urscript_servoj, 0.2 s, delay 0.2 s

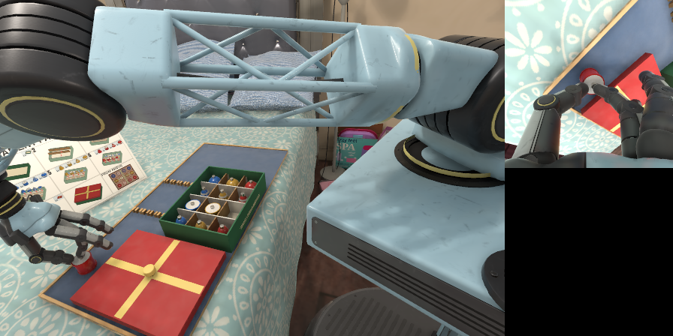R joints -59 74 -42 58 -143 -71 -45, 699 518 75, -9 -20 -98, -37 -90 22, 7, tips 0 -12 176, 30 95 176, 0 18 178, -30 95 176. Torso joints 473. Base. Camera 9 462 570, 64 -55 -54, -70 -70 -12
servoj([-1.0352, 1.2956, -0.7376, 1.0179, -2.4930, -1.2448, -0.7837])
rq_move(243)
set_thumb([0.000, -0.012, 0.176])
set_index([0.030, 0.095, 0.176])
set_middle([0.000, 0.018, 0.178])
set_ring([-0.030, 0.095, 0.176])
set_torso([0.473])
set_base([0.000, 0.000, 0.0000])

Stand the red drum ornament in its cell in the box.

servoj([-1.0412, 1.2655, -0.7490, 1.0258, -2.5012, -1.2696, -0.7862])
rq_move(255)
set_thumb([0.000, 0.001, 0.169])
set_middle([0.000, -0.004, 0.168])
set_ring([-0.030, 0.095, 0.177])
